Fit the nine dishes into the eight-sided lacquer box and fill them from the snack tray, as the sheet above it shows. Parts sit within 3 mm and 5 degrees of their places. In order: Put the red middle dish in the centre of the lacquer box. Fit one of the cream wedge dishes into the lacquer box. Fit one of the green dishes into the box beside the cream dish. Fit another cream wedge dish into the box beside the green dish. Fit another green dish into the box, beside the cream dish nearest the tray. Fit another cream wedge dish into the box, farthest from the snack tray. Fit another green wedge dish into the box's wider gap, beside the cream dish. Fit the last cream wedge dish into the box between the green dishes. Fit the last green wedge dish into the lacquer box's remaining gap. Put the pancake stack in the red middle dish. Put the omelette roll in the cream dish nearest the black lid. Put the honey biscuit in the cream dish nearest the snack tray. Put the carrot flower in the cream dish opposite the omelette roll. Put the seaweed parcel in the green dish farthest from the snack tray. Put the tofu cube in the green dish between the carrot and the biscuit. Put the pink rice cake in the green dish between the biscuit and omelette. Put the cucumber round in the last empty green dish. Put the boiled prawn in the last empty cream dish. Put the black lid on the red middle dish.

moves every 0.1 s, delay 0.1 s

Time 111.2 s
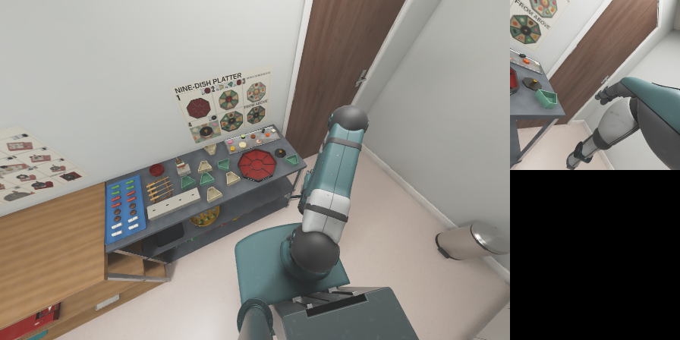C555 R570698362514588546534452581096t515488623i521606624m504606625e567583342

hold
B500500502
B500500506
B500500513
B500500520
B500500526
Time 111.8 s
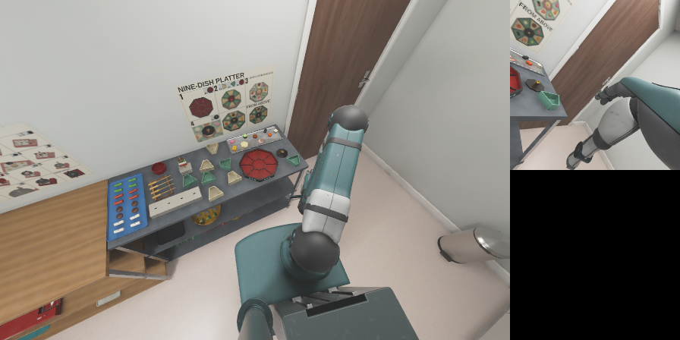C555 R570698362514588546534452581096t515488623i521606624m504606625e567583342

B500500532
R499500500 B500500538
B500500544
B500500550
B500500556
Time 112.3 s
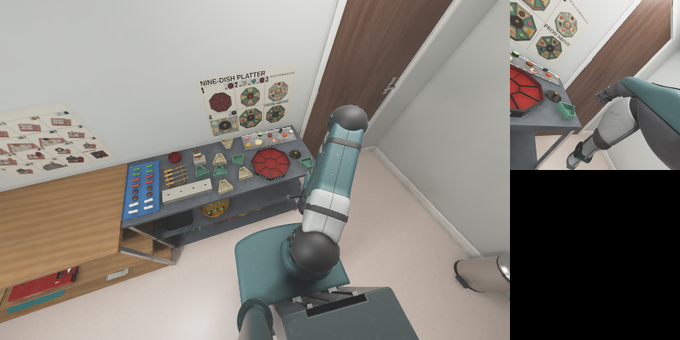C555 R570698362514588546534452581096t515488623i521606624m504606625e568583342

B500500561
B500500565
B500500569
B500500573
B500500576
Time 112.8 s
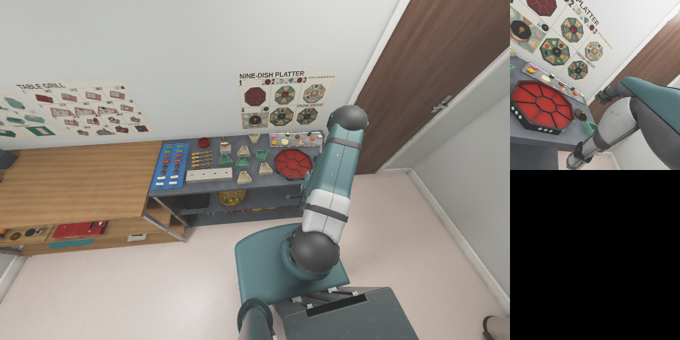C555 R570698362514588546534452581096t515488623i521606624m504606625e569583341

R499500500 B500500580
B500500583
B500500584
R500500500500500500500 B500500586
B500500588
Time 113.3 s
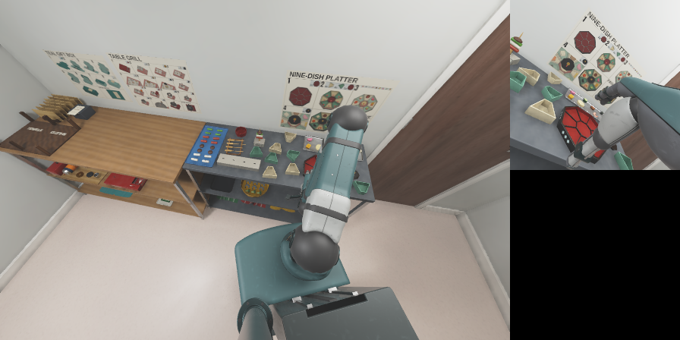C555 R570698362514588546534452581096t515488623i521606624m504606625e567583342

B500500589
B500500590
B500500589
B500500588
B500500587
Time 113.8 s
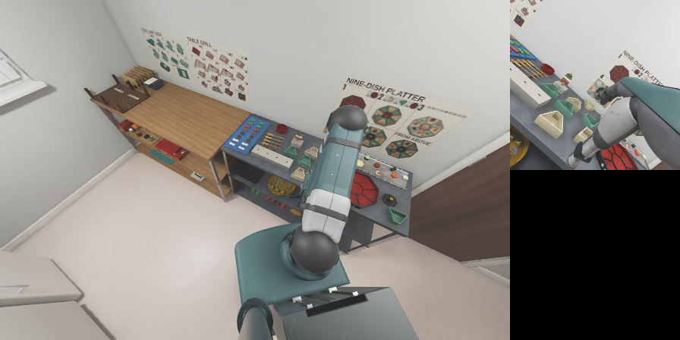C555 R570698362514588546534452581096t515488623i521606624m504606625e567583342

B500500585
B500500584
B500500581
B500500577
B500500573
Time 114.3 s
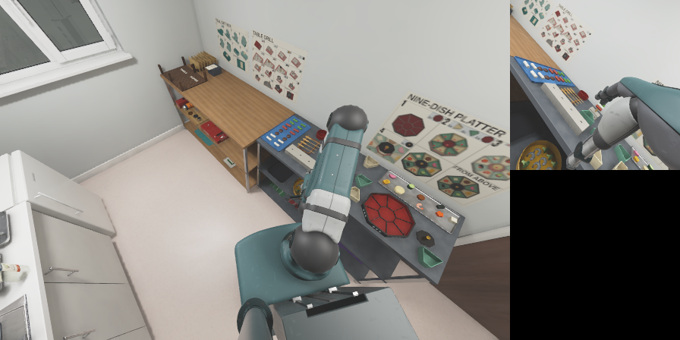C555 R570698362514588546534452581096t515488623i521606624m504606625e569583341

B500500570
B500500566
B500500561
B500500556
B500500551
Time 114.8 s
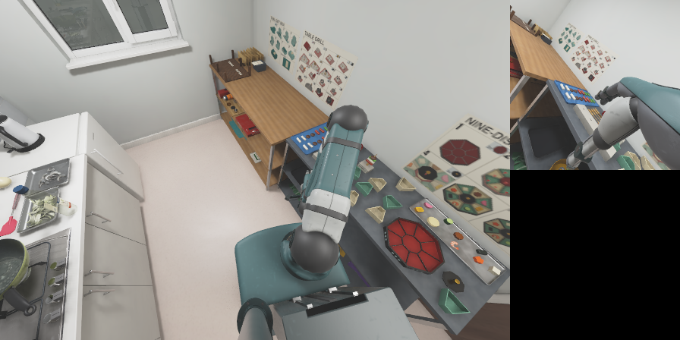C555 R570698362514588546534452581096t515488623i521606624m504606625e568583342

B500500545
B500500539
R501500500 B500500533
B500500527
B500500521
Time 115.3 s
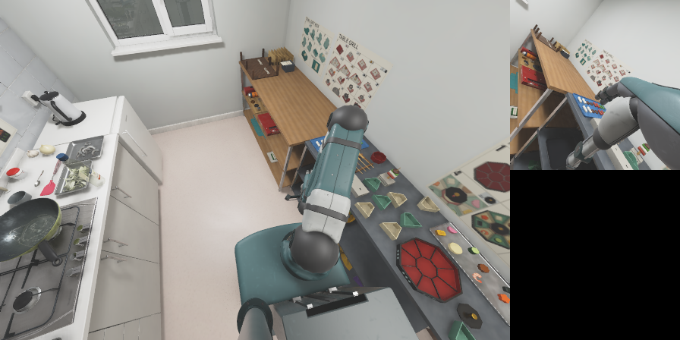C555 R570698362514588546534452581096t515488623i521606624m504606625e568583342

B500500515
R500499500500500500500 B500500508
B501500501
R501500500 B502500493
B505500485
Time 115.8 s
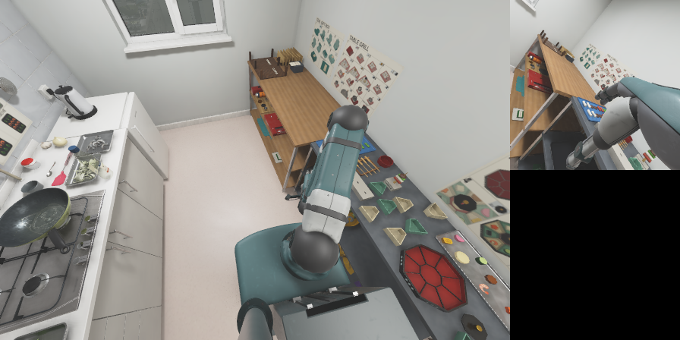C555 R570698363514588546534452581096t515488623i521606624m504606625e567582342

B508500478
B510500471
B512500464
B515499457
R501500500 B518499451
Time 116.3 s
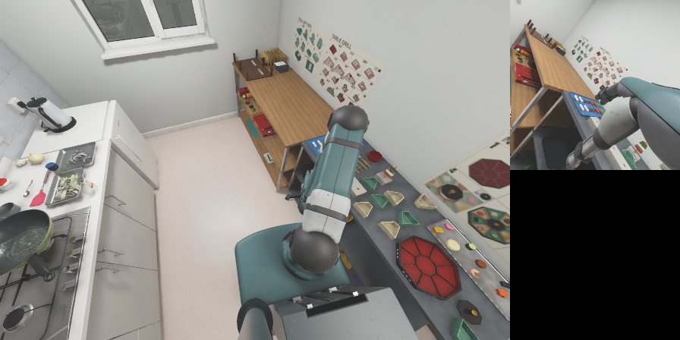C555 R570698363514588546534452581096t515488623i521606624m504606625e566583342

B520499445
B522499440
R501500500500500500500 B524499435
B526498429
B527498424
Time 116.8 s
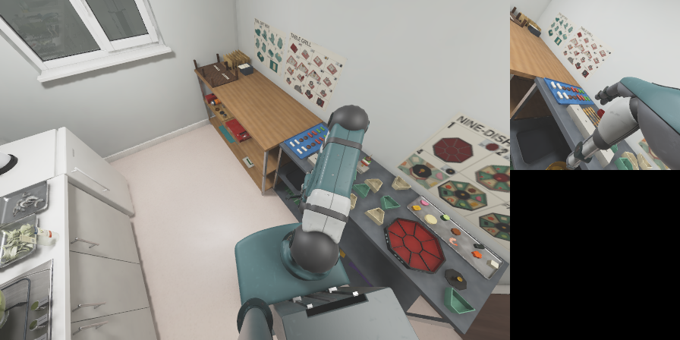C555 R571698363515588546535452581096t515488623i521606624m504606625e565583341

R500500500 B528498422
B529498420
B530498416
B531497415
R501500500 B532497413
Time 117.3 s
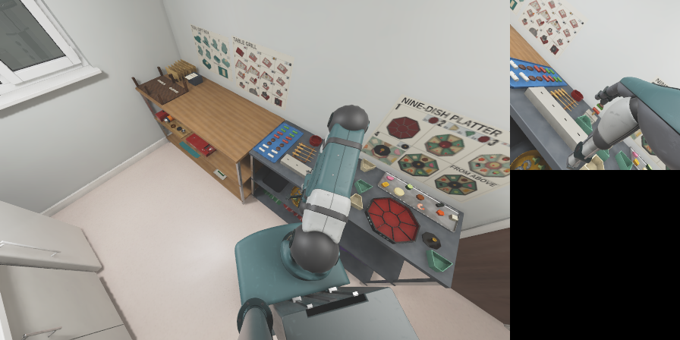C555 R571698362515588546535452581096t515488623i521606624m504606625e565582341

B532497413
B532497414
B531497414
B531497415
B530497417
